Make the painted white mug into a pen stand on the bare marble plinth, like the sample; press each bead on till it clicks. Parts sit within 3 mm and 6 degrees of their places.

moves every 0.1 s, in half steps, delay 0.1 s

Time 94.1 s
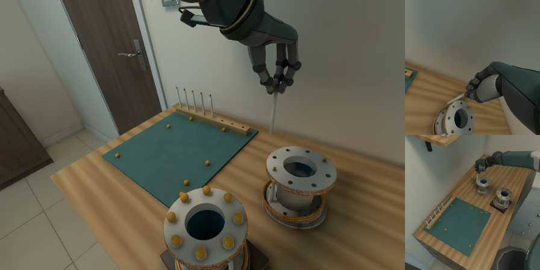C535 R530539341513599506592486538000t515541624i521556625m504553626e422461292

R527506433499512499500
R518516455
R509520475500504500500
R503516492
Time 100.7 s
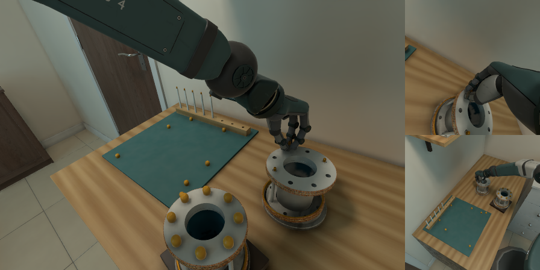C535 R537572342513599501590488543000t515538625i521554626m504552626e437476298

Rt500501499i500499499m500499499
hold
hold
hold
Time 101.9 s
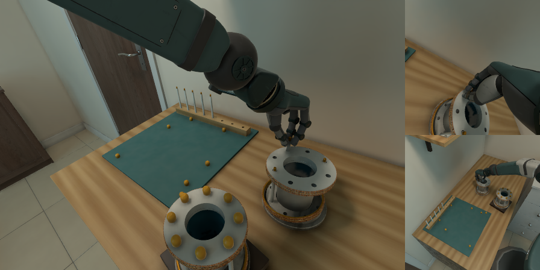C535 R537569342513599501590488543000t515538624i521553625m504552626e436475297

R500484500
hold
hold
hold
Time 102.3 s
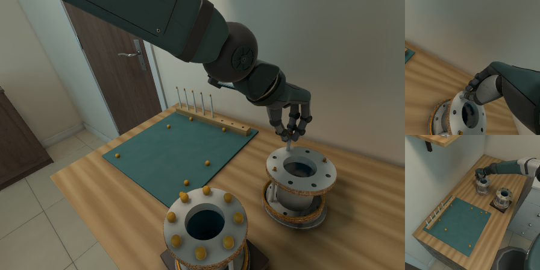C535 R537566342513599501590488543000t515538624i521553625m504552626e435474297

R500486500
R500472500
R500464500
R500466500
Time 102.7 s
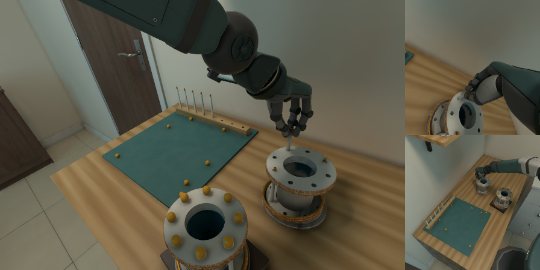C535 R537563342513599501590488543000t515538624i521553625m504552626e434473297

R500466500
R500464500
R500466500
R501466499
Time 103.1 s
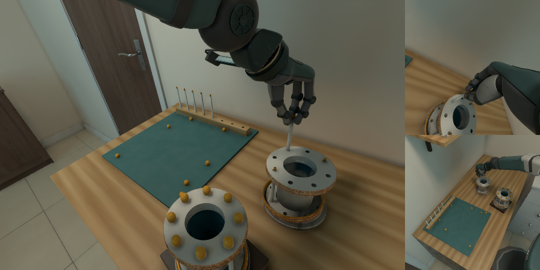C535 R537555342513599501590488543000t515538624i521553625m504552626e432470296

R501466499
R500464500
R500466500
R500468497
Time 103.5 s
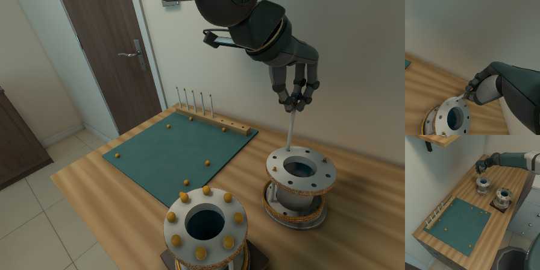C535 R537548342513599501590488543000t515538624i521553625m504552626e430468295

R496476484500502500500
R492484472500504500500
R490492460500506500500
R488496456501506499500
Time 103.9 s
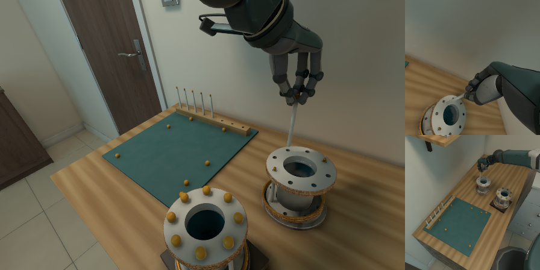C535 R536543338513599500590488541000t515538624i521553625m504552626e427465293

R491498462499506499500
R494500470
R496500484500502500500
R500502494
